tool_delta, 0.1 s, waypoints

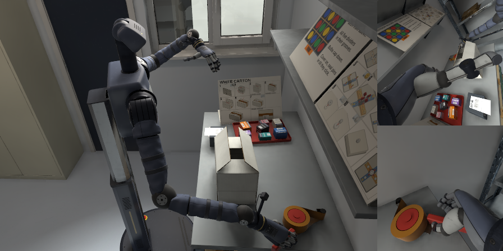R 322 1014 667, 55 71 44, 62 0 -78, 43, tips 15 18 124, 21 75 125, 4 77 125, -13 76 122, -28 77 109. L 62 641 1452, 16 96 -24, -53 29 80, 87, tips 122 -4 33, 21 -105 124, 4 -106 125, -12 -107 121, -29 -103 103. Base. Camera 1095, -4 57 82, 100 8 0

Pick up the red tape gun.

R476500522500500500491t500504500i500493500m500495500r500492500l500492500 L499501499501501501501t500500501i500500500m500499500r500500500l501499499 B500500500
